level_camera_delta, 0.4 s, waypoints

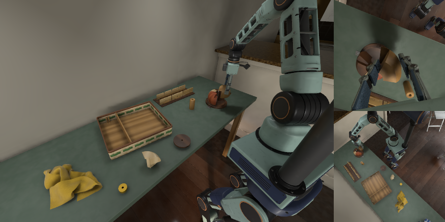R 391 479 885, 1 100 0, -22 0 -98, 53. Base. Camera 643, -1 60 80, 100 1 0

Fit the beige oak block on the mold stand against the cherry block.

R498546525500502500497 B500500500
